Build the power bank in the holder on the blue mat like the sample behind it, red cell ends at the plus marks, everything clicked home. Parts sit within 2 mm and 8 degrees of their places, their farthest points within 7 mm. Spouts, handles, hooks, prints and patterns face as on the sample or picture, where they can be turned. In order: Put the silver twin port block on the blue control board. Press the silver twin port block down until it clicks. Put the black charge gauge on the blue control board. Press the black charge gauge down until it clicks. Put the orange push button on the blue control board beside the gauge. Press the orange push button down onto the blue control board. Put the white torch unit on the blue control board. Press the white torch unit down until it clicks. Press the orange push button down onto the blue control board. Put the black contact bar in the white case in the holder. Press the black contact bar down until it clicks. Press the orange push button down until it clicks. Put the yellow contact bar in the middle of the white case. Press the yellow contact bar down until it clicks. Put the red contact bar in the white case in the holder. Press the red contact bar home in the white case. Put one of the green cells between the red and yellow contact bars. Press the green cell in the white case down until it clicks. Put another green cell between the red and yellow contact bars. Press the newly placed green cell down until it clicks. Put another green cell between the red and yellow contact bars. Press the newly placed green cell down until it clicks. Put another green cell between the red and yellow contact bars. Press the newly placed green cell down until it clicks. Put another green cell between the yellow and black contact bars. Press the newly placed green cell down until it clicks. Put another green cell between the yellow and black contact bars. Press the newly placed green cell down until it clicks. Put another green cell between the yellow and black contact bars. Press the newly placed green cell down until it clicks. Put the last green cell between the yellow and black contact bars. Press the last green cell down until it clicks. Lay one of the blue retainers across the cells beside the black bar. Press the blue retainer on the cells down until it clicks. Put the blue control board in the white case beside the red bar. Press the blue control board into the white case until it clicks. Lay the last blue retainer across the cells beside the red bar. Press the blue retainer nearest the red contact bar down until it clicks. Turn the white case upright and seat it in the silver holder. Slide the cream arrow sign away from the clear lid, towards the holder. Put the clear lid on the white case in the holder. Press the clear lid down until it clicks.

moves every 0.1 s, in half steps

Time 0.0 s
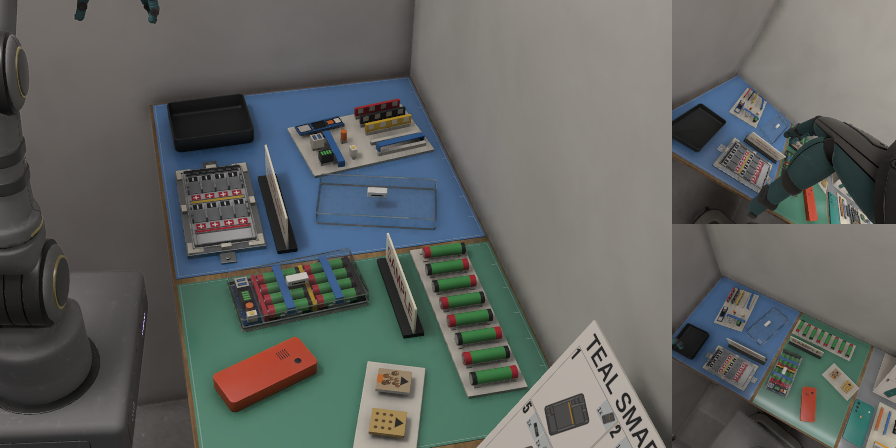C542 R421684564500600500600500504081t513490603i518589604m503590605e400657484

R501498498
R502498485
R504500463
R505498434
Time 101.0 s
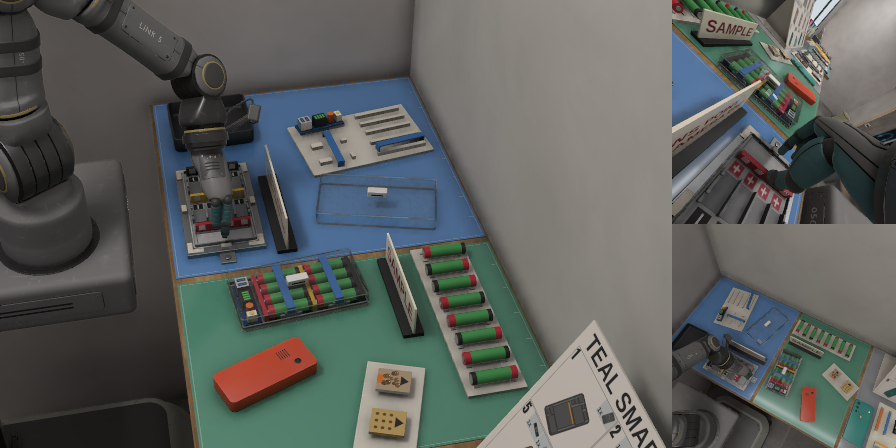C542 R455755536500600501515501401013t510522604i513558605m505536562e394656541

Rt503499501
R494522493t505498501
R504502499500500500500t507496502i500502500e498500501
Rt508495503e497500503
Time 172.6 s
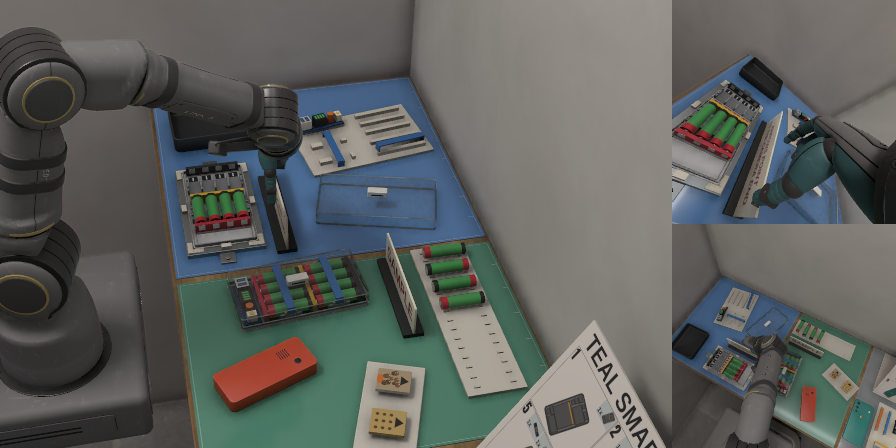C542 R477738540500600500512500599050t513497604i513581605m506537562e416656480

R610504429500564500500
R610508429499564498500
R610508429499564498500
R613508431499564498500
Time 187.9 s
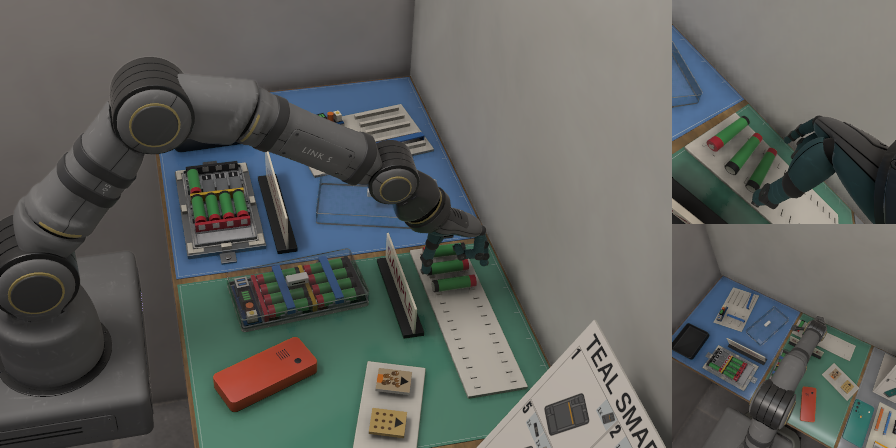C542 R538751509500600500598500519049t513497605i513581605m506537563e444670488

hold
R500502500
hold
hold
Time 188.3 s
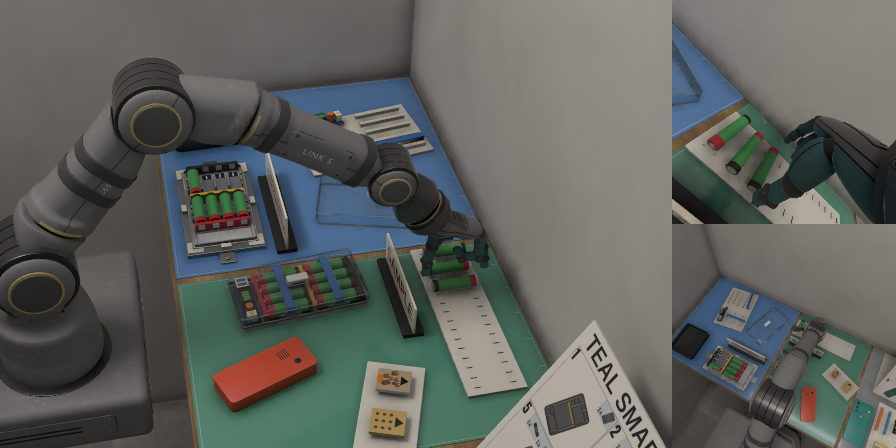C542 R538752509500600500598500519049t513497605i513581605m506537563e444670489

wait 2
R499510498501498502500
R499520498
R501526498
R501522498t500503500i500497500
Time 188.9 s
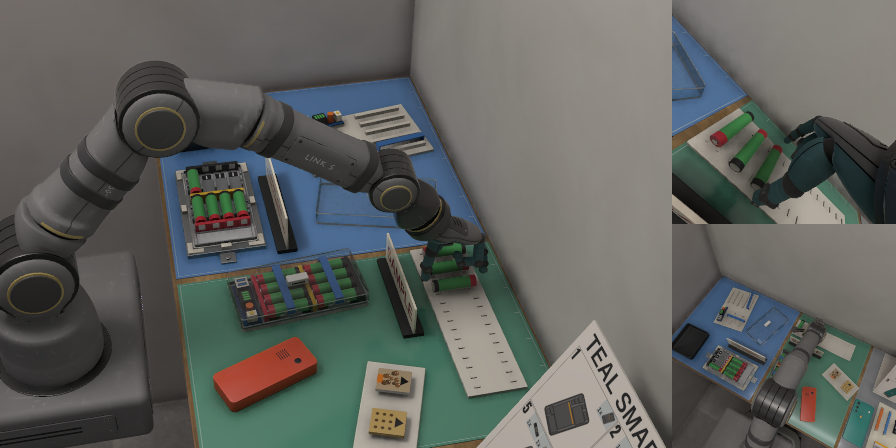C542 R538755509499600500598501520049t513497605i513581605m506537563e445671488

R499516498t500508500i500491500
R499510498t500504500i500498500
R500506500t500505500i500495500m500500498
Rt500507500i501493500m500500497
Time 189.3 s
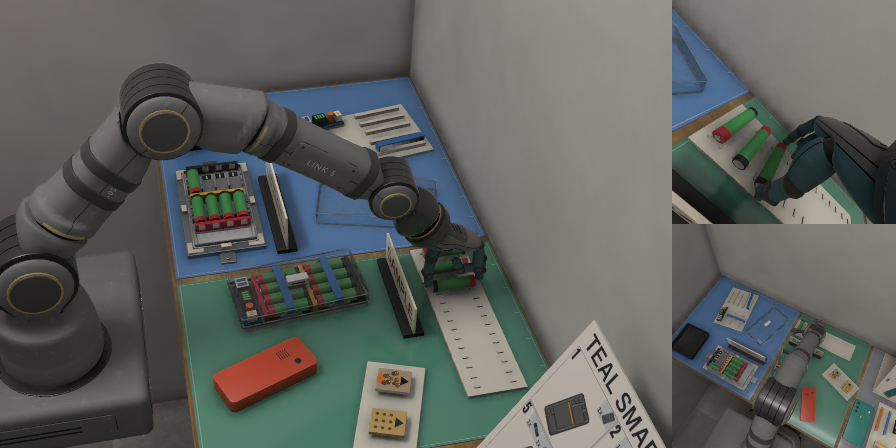C542 R538757509499600500598501520042t513503605i513576605m506537562e446672488

hold
Rt500508500i500493500m500500497
hold
Rm500500497
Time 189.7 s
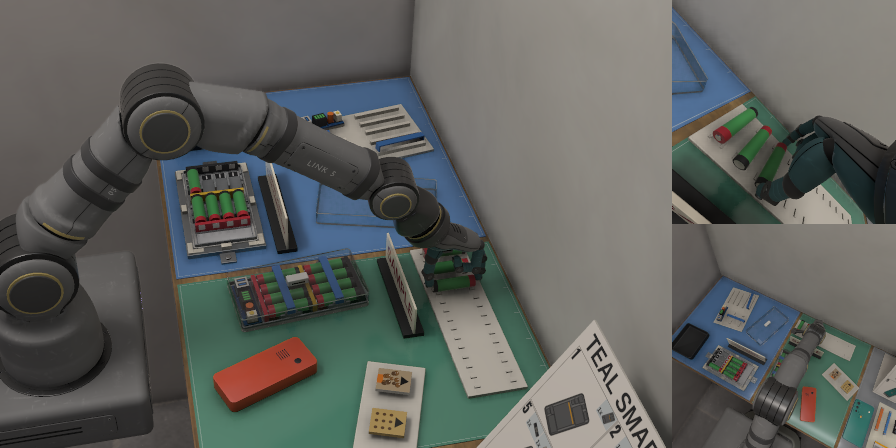C542 R538757509499600500598501520040t513504604i513575605m506537559e446672488

hold
R499496498
R499472498m500500498
R496444501
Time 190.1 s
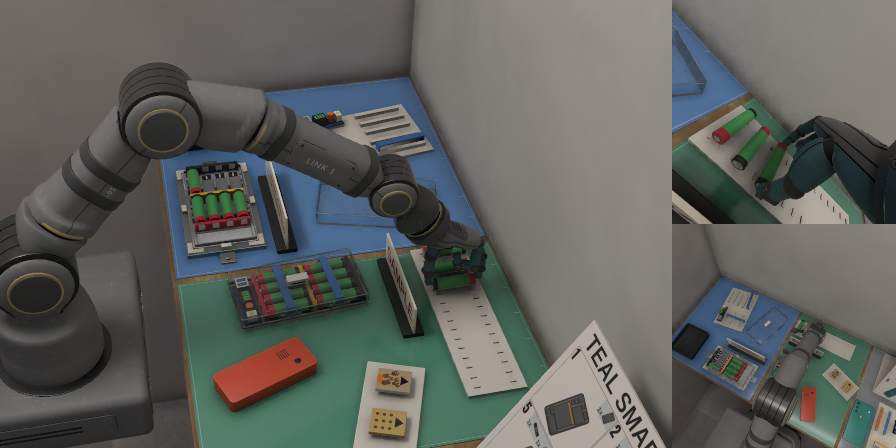C542 R538756509499600500598501520040t513504604i513575605m506537556e446672488

R477418515499510498500
R452412529500524500500
R423428548500538500500
R405452558500548500500
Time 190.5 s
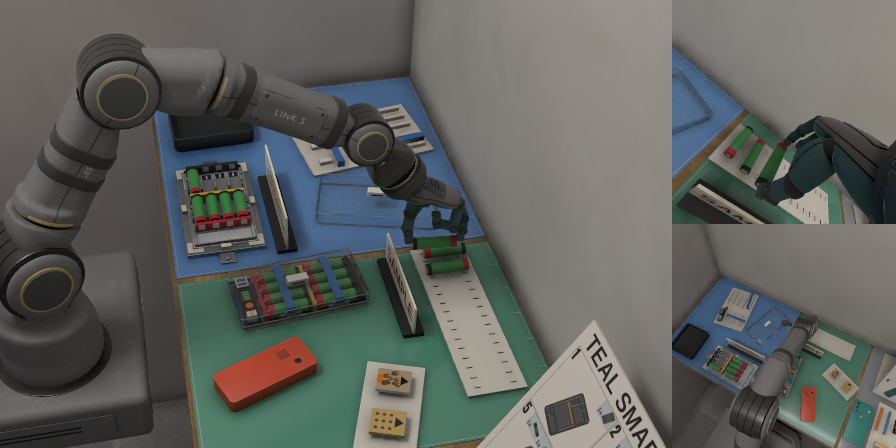C542 R529741515500600500600500504040t513504604i512575605m506537555e434665493

R392474566500554500500
R388482567500556500500
R388486567498556501500
R388488567498556501500e438496529
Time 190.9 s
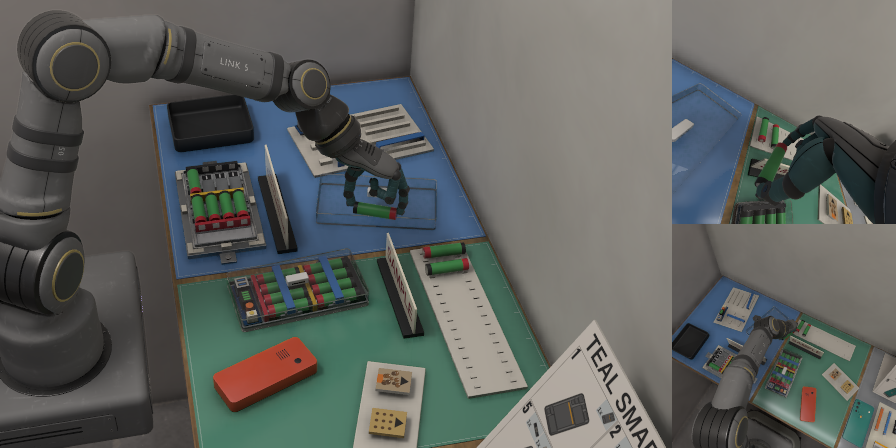C542 R508737527500600501595501470040t513504604i512575605m506537555e419661500

R388488567498558501500
R387488567498558501500
R387490567498556501500
R387494569498556501500
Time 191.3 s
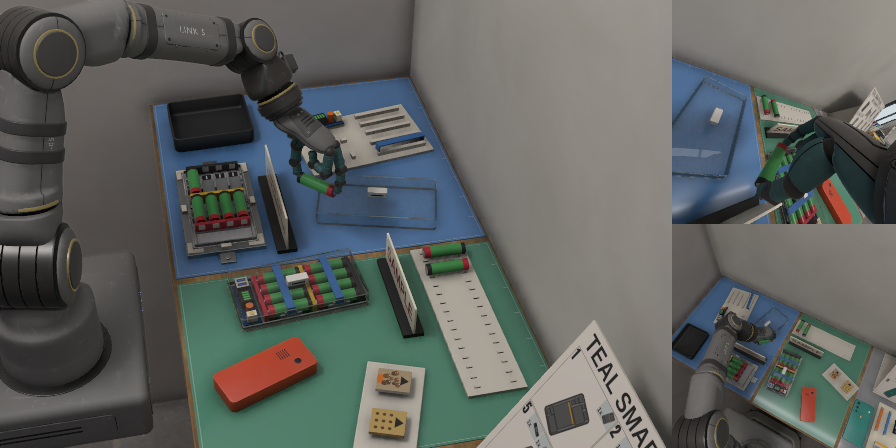C542 R488735540500600501579500438040t513504604i512575605m506537555e410661504

R387496569500556500500
R387502569501556502500
R388514567501556502500
R390528566499554502500
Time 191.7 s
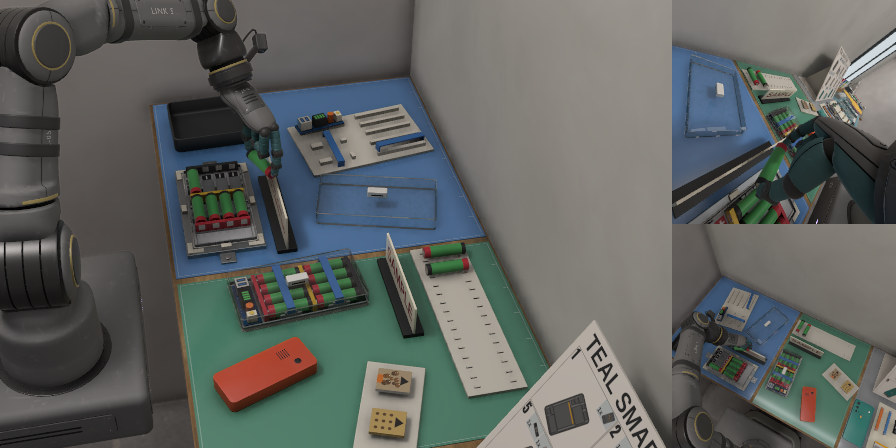C542 R467736552501600501552500415040t513504604i512575605m506537555e405665512

R392542566499554502500
R399552561499550502500
R417556550501542502500
R439552535501530502500
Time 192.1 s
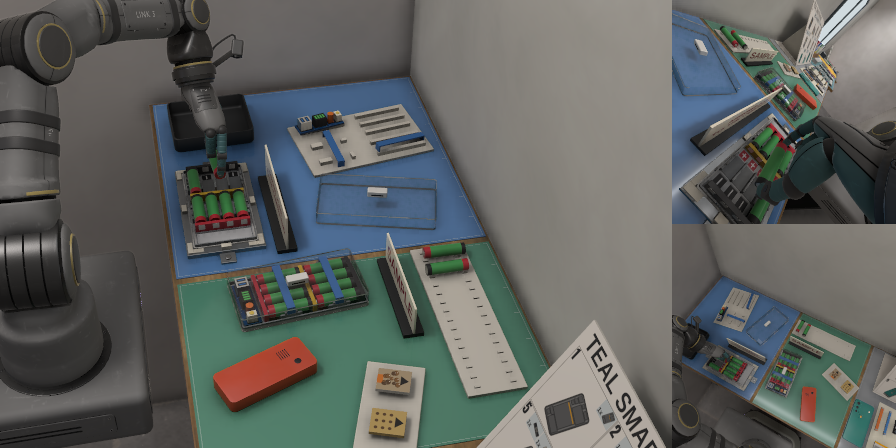C542 R450745563501600500525500403040t513504604i512575605m506537555e402674523

R466538519501518502500
R487522506
R498510501
hold
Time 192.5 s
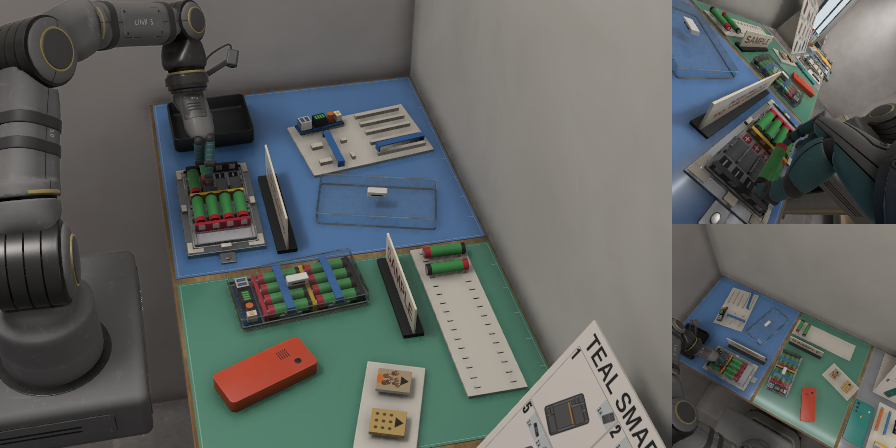C542 R447750565500600500520500402040t513504604i512575605m506537555e401677526

R502502499
hold
R501500498
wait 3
R502504499494500500500
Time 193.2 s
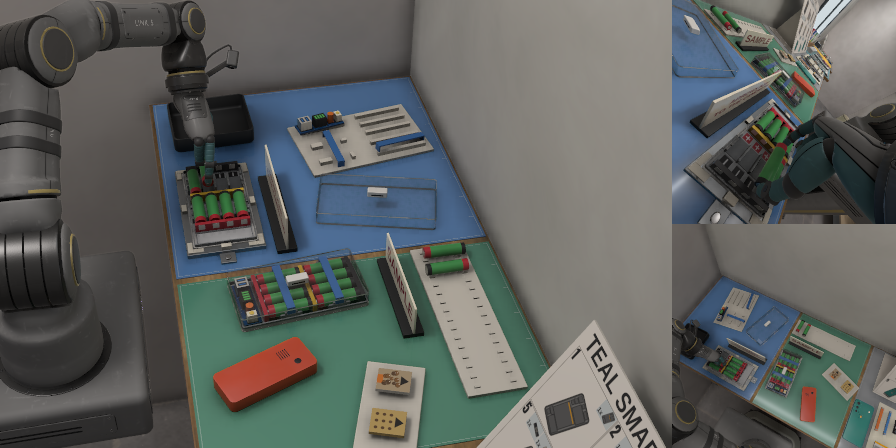C542 R447750565500600500520500402040t513504604i512575605m506537555e402677526

R502510501489502499500
R502512501489502499500
R502510501
R501504502
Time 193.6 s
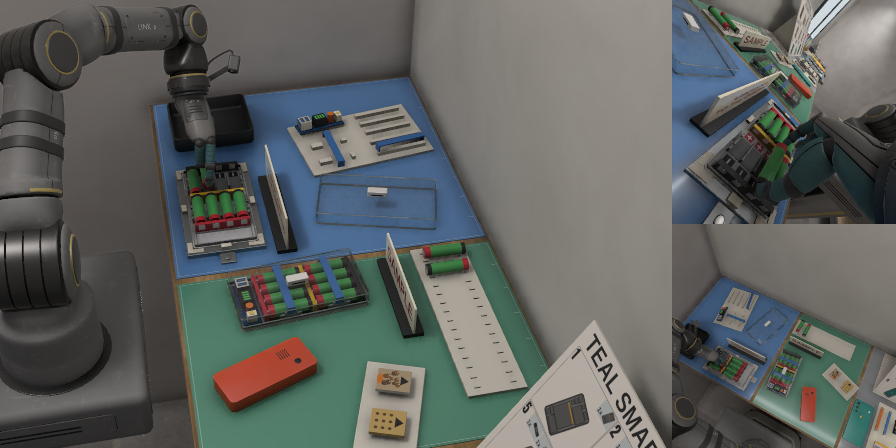C542 R447752565500600494519495402040t513504604i512575605m506537555e402680529

R501502504
hold
R500502500502500499500
R501504498504500501500
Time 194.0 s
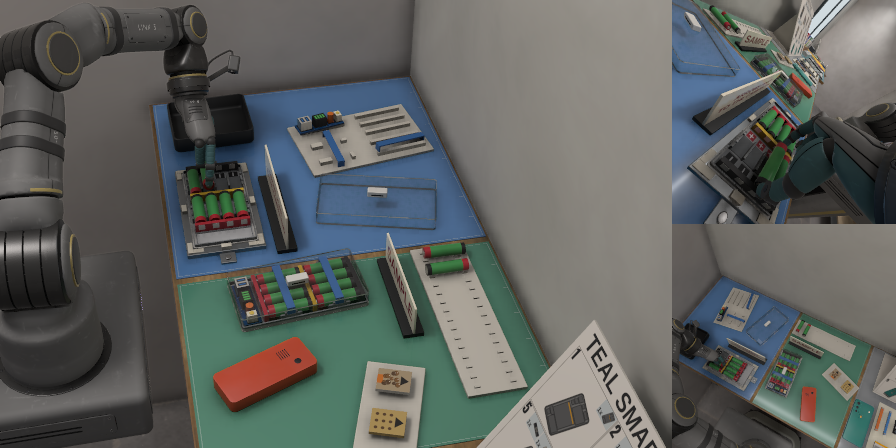C542 R447752566501600495519495402040t513504604i512575605m506537555e402681529

R501506498
R501506498
R501506498t501505500i500494500m500500499
Rt500502500i500498500
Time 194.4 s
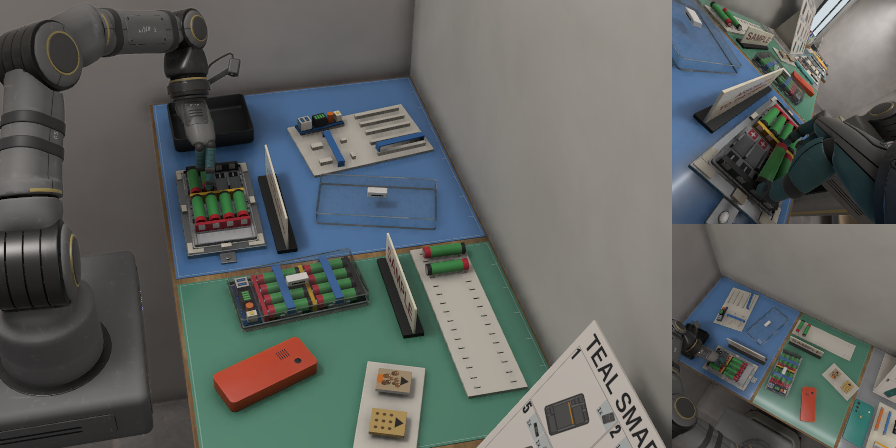C542 R447754565500600496519496402040t513504604i512575605m506537555e402681529

R501500498t500499500i500501500m500500501
Rt500499500i500501500m500500501
R501498498t500498500i500502500
Rt500498500i500503500
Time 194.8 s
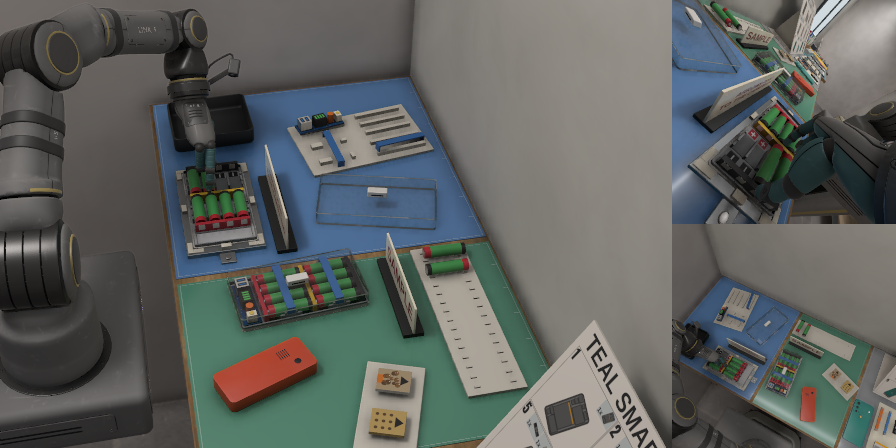C542 R447754565500600496519496402043t513502604i512577605m506537555e402681529

Rt500498500i500503500m500500502
Rt500498500m500499504
Rm500500505
Rm500500504
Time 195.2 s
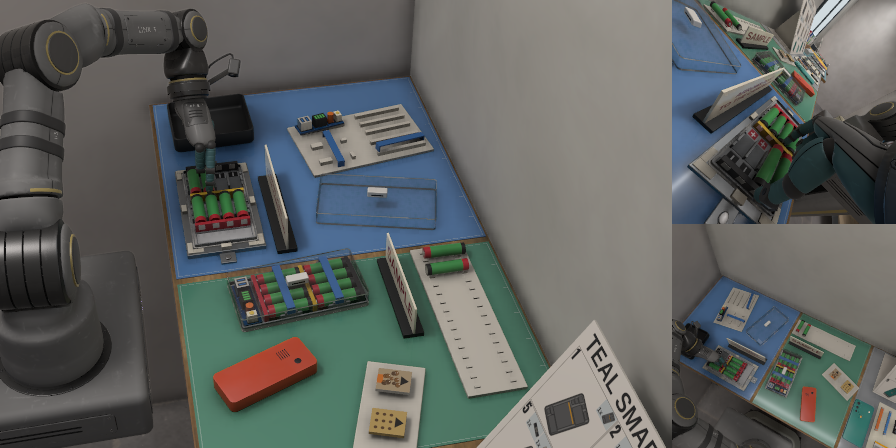C542 R447754565500600496519496402046t513500604i512579605m506536559e402680529

Rm500500503
hold
R501498498
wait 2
R499492498504498501500
R499486496509498502500t500504500i501496500
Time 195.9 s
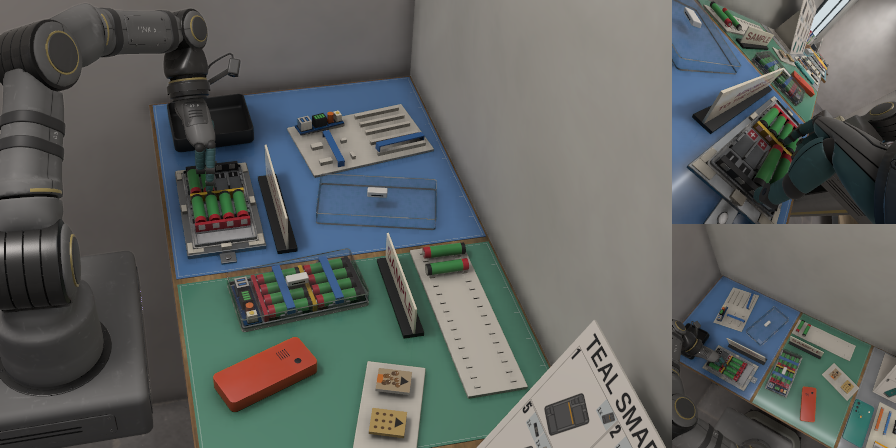C542 R447753565500600497519497402046t513499604i512579605m506536562e402680528

Rt500509500i501490500
Rt499506501i500497501
Rt500506500i500494500m500500499
Rt500501500i500497500m500500501
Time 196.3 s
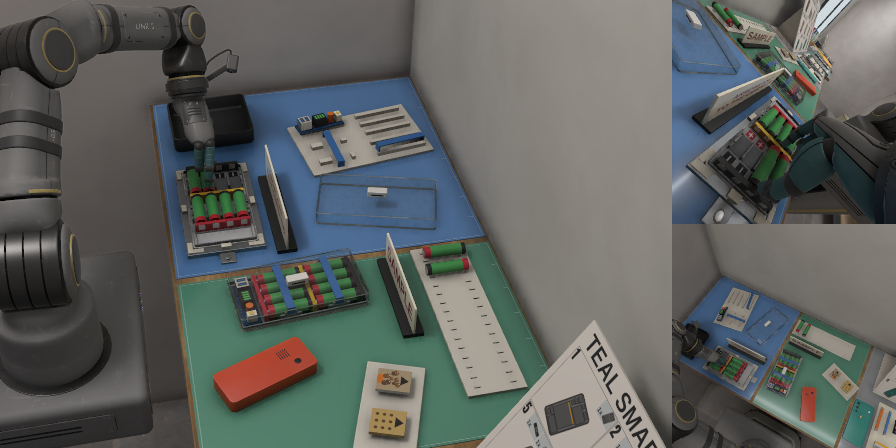C542 R446752565499600500520500402036t513507605i513573606m506536562e402678527

Rt500502500i500496500
Rt500503500i500496500
hold
Rt500503500
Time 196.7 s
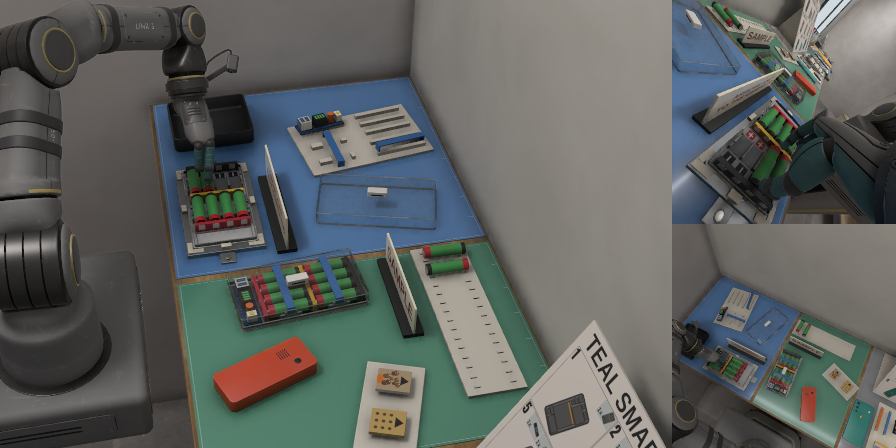C542 R446752565499600500520500402029t513510605i513567605m506536563e402678527

Rt500502500i500497500m500500499
Rt500506499i500493499m500500497
Rt500501500i500499500m499500500
Ri500503500m500500501
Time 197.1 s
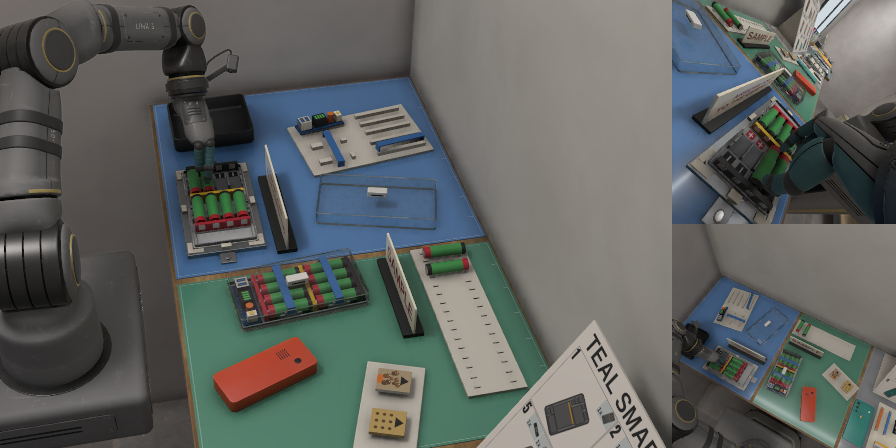C542 R446752565499600500520500402024t513513604i513564605m505536562e402678527

hold
Ri500502500
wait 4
R502498499
hold
hold
R501498498
hold
hold
R502504499
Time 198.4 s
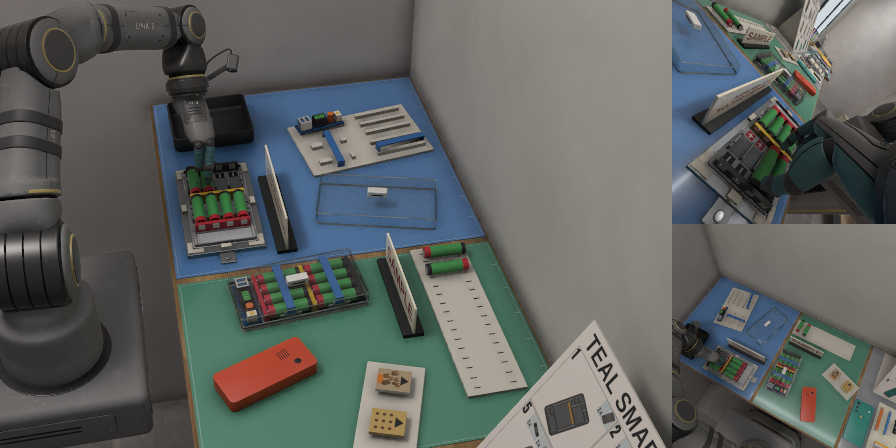C542 R447752565499600500520500402027t513512605i513566605m506536562e402678527

R502510499
R502516499
R501520498
R501522498
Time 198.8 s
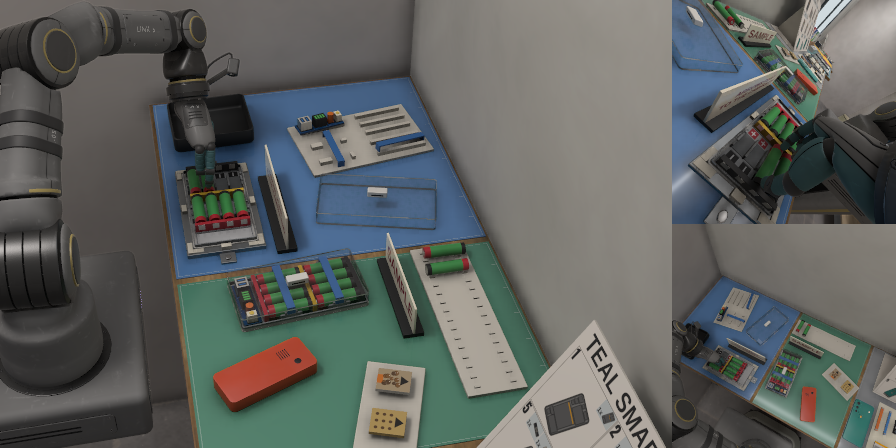C542 R447754565500600500520500402027t513511605i513566605m506536562e402679527

R502524499
R500524500
R500524500t500502500i500501501
hold
Ri500501502
Rt501503500
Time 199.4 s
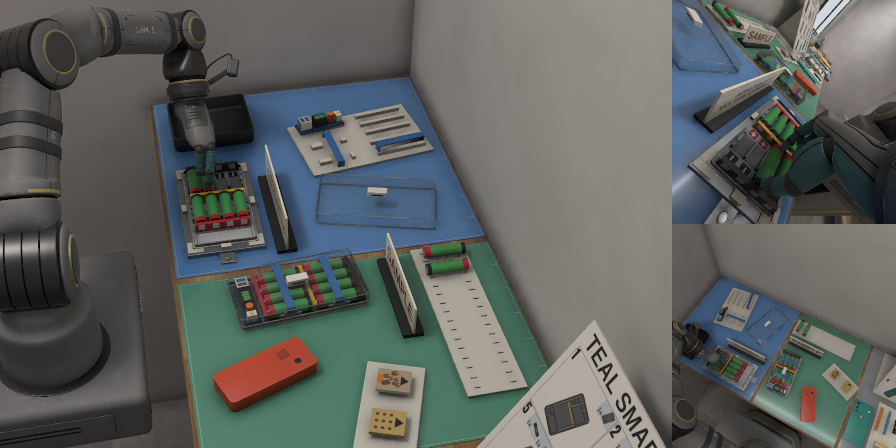C542 R447754565501600499520499402028t512511605i513566605m506536562e402679528

R500520500
R500498500i500502501
R505474496505498503500t501501500i500505501
R528448483505486503500t501493500i500512500
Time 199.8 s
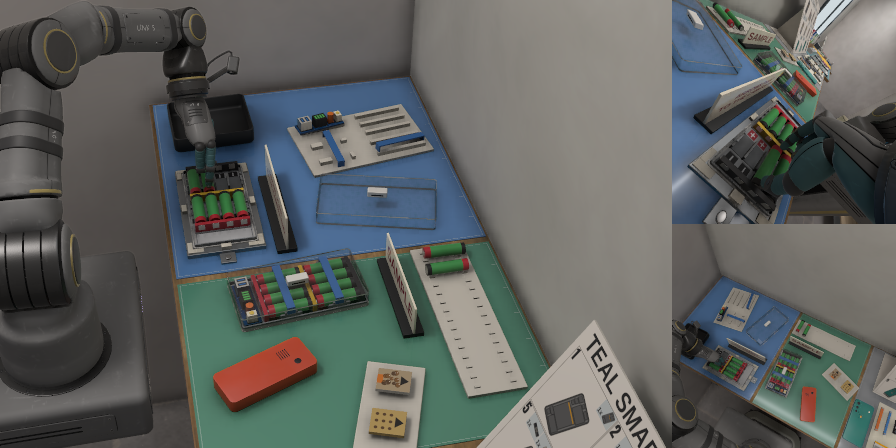C542 R447752565500600499521500402028t513512605i513569606m506536562e402679527

R557430468502472501500t500486500i500514499
R582432455500460500500t500487500
R597444448500454500500
R604460444500448500500t500496500
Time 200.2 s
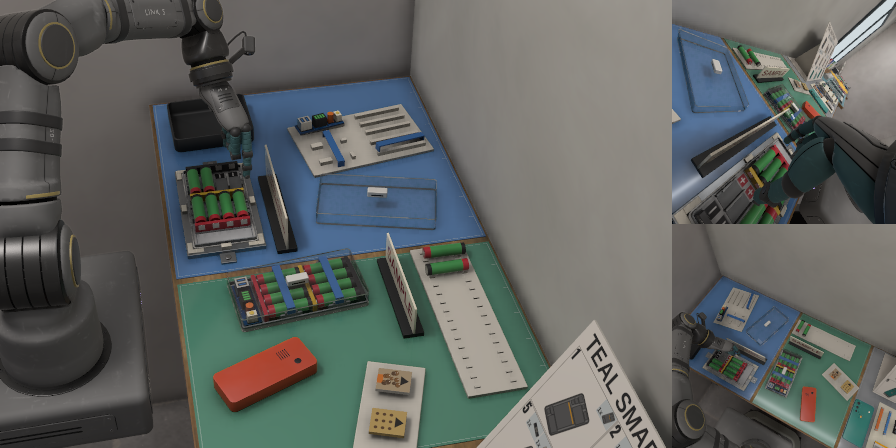C542 R460741558499600500541500409048t513498605i513581605m506536562e404671519

R610476442500446500500
R610488442499446498500
R611496440499446498500
R611500440499444498500
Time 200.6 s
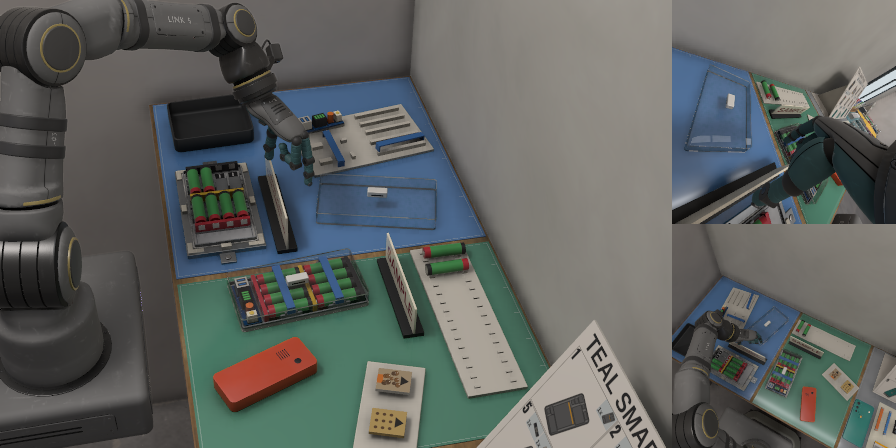C542 R482738546499600499572500431050t513497605i513581605m506536562e408665511

R613504439502444499500
R613506439502444499500
R613510439502444499500
R611510440501444498500
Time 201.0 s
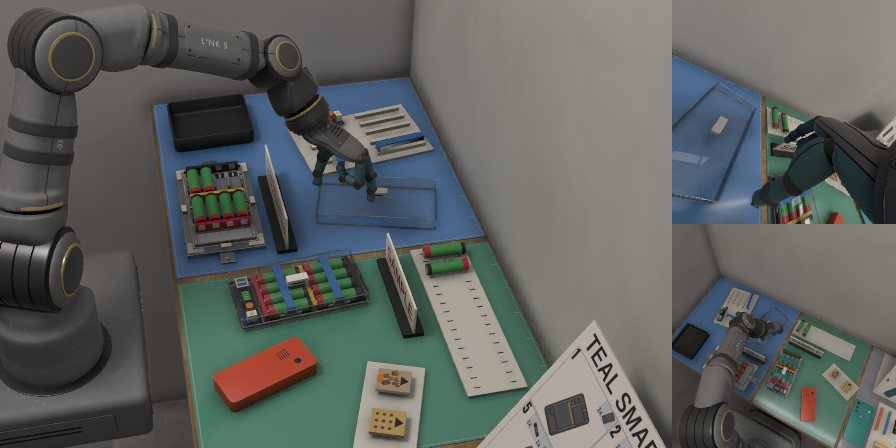C542 R502739536499600500592501461050t513497605i513581605m506536562e415663506

R612512442501446498500
R612512442502446499500
R614514441502446499500
R611520440502446499500
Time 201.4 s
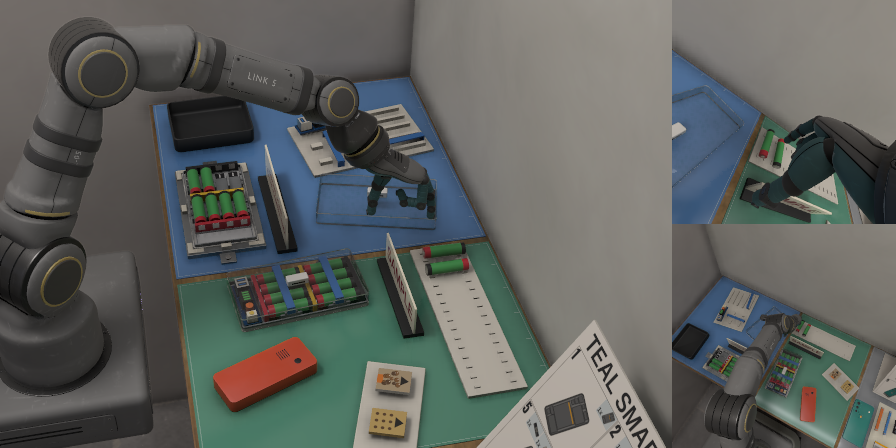C542 R523742525499600499600501495050t513497605i513581605m506536562e426664501

R604528444501448498500
R581542455501460498500
R554550471504474499500
R528542488
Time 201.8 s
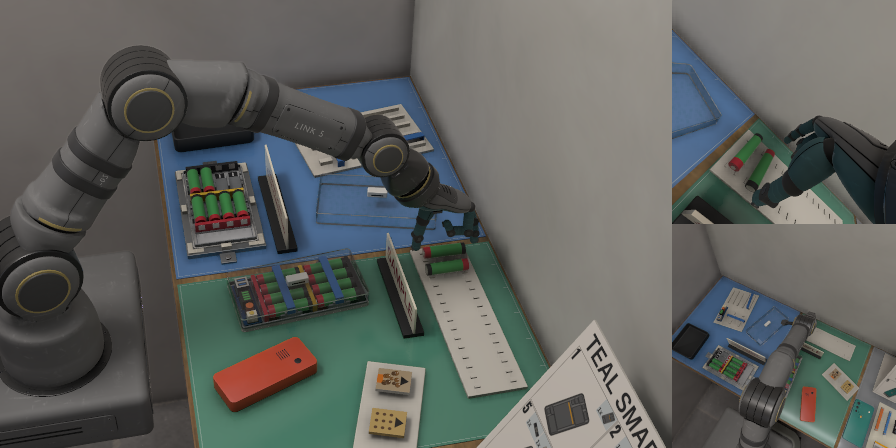C542 R536749518500600499598500518050t513497605i513581605m506536562e441669493

R511526495
R502512499
hold
R500502500500500500500
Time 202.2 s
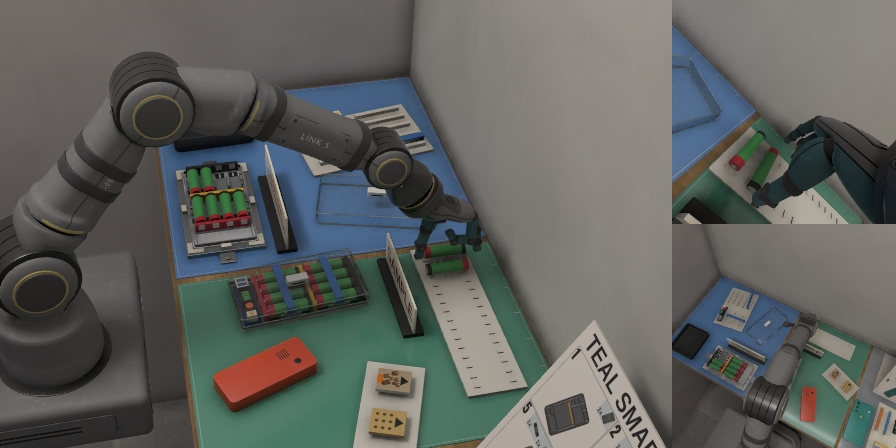C542 R537752517500600500598500519050t513497605i513581605m506536562e443671492

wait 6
R499500498
hold
hold
R500500500
hold
hold
R499510498500498500500
R499520498
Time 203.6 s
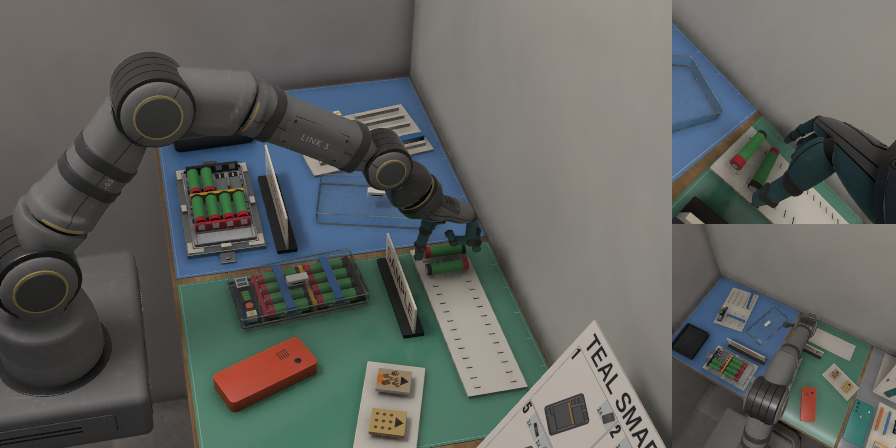C542 R537753518500600500598500519050t513497605i513581605m506536562e443671492

R501526498
R501522498t500502500i500496500
R501516498t500507500i500491500
R499510498t500511500i500489500
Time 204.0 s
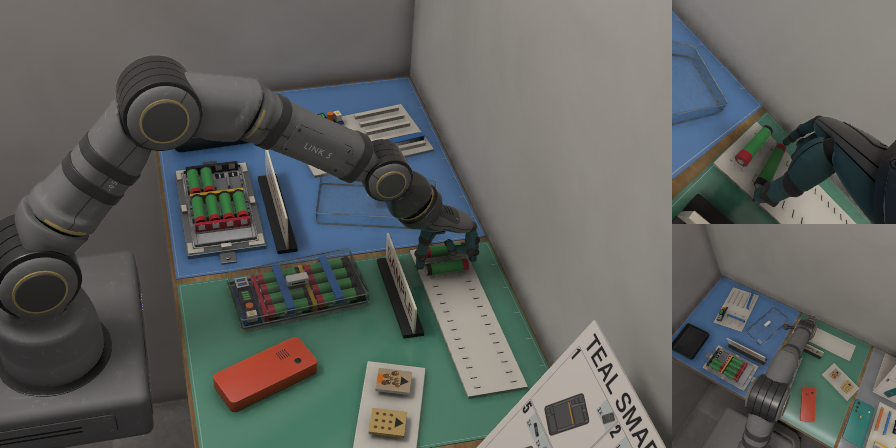C542 R537757517500600500598500520042t513501605i513575605m506536562e445672493

R499506498t500509499i500494500
Rt500499500
Rt500503501i501493501m500500498
Rm500500497
Rt500507500i501491500
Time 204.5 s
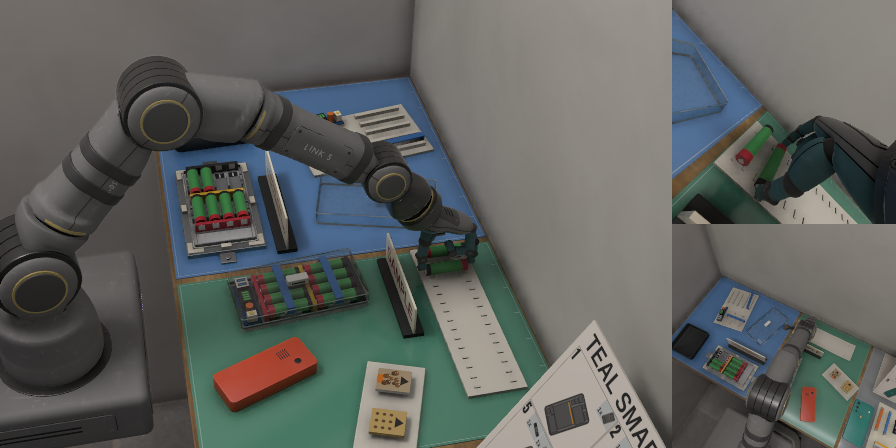C542 R537757517500600500598500520040t513502605i513574606m506536561e445672493

Rm500500497
Ri500492500
R500496500m500500497
R500476500
R496448501
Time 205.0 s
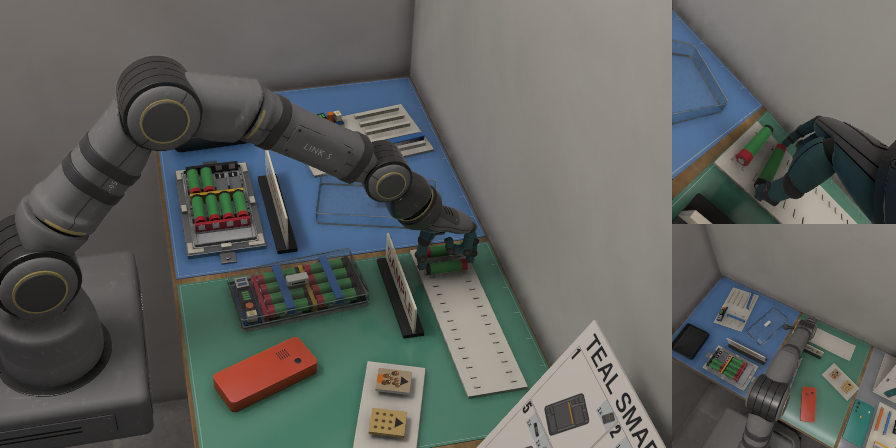C542 R537756517500600500598500520040t513502605i513573605m506537557e445672493

R482424510500510500500m500500498
R459414523500522500500
R432428539500536500500
R412448549500546500500
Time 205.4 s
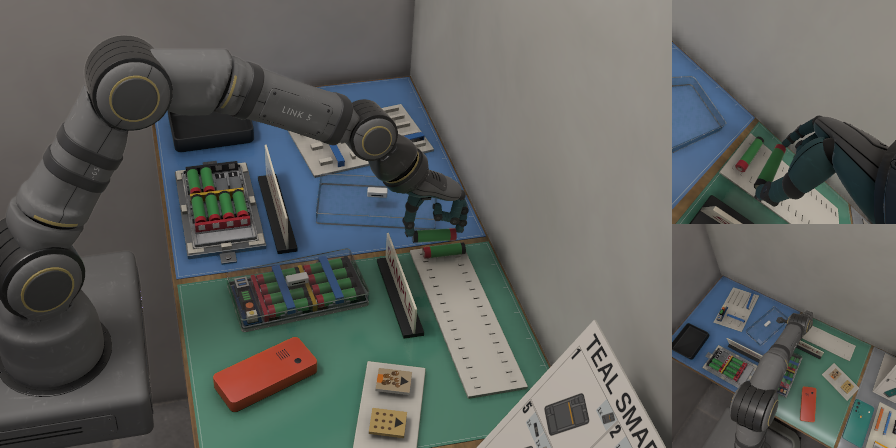C542 R530742521500600500600500508040t513502604i513573605m506537555e435666496

R400468557500552500500
R395480561498556501500
R395486561498558501500
R392488559498560501500
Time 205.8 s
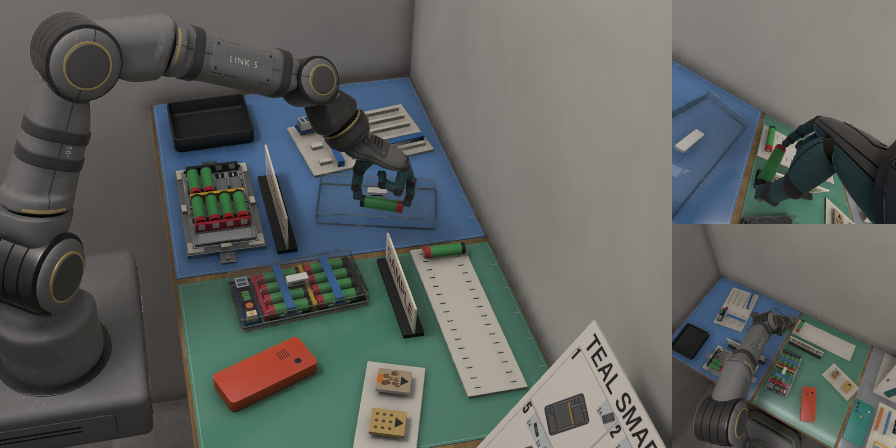C542 R511738532500600500597500474040t513502604i513573605m506537555e420663503

R392488559500558500500
R393490561500558500500
R393492561498558501500
R393492561498558501500
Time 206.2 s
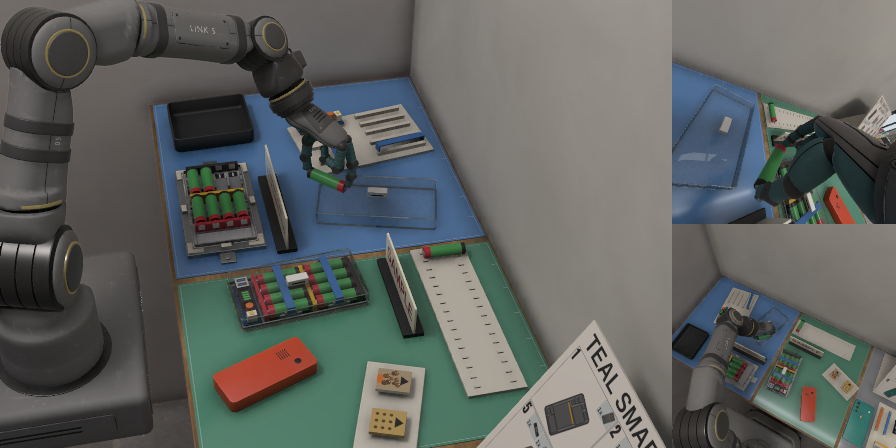C542 R492736543500600501581500441040t513502604i513573605m506537555e412664508

R391494562498558501500
R391498562501558502500e471532550
R393508561501558502500e474538554
R395518561501556502500
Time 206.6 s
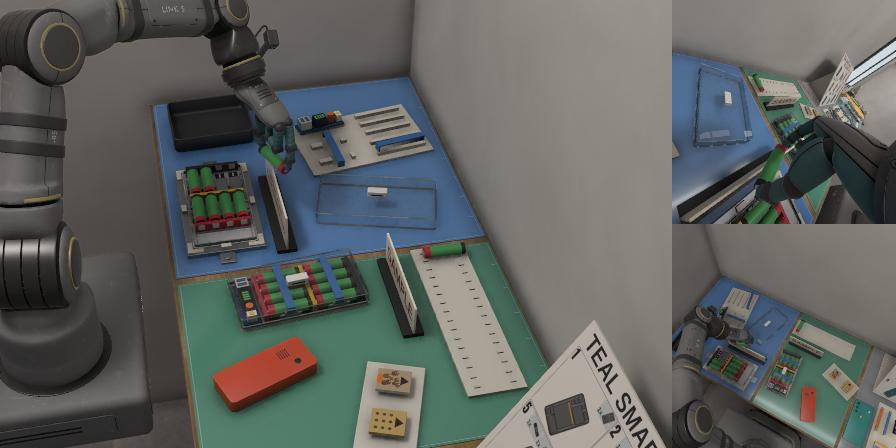C542 R472735554501600501554500416040t513502604i513573605m506537555e407668516

R402538556499552502500
R410556550499548502500
R428564540501538502500
R450558528500528500500
